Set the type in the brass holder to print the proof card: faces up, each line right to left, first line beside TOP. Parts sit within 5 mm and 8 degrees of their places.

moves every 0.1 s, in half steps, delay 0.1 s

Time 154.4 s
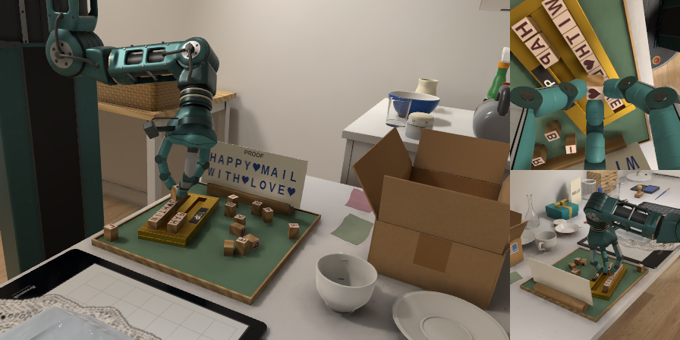C521 R469583448482598502459490591013t500483652i515509652m492505649e407528476

R508500566515444506500
R505500550513458505500
R504500528507478503500
R501500509504494500500
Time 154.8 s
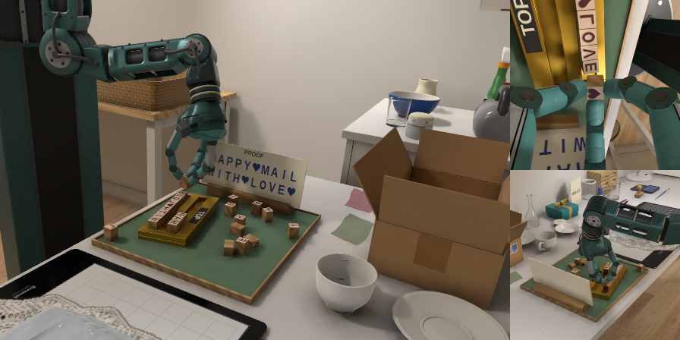C521 R470582461476597503430480568013t500483652i515509652m492505649e406527476

hold
hold
hold
hold
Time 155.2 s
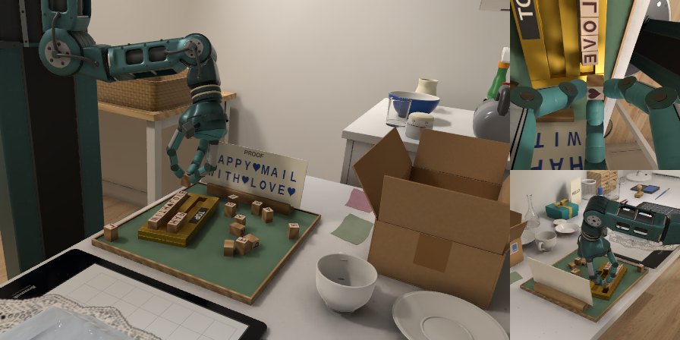C521 R470582462476597504429480568013t500483652i515509652m492505649e406527476

R503500499
Rt500506498m502499499
hold
hold
R499514493
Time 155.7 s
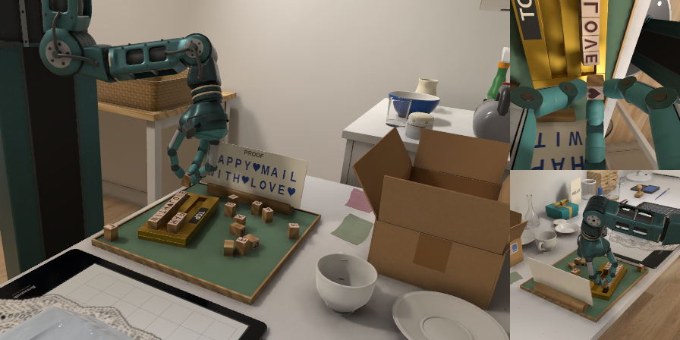C521 R470582461476597504429480568013t500483652i515509652m492505649e406527476

R498526488500498500500
R497528490
R498522495
R501512498
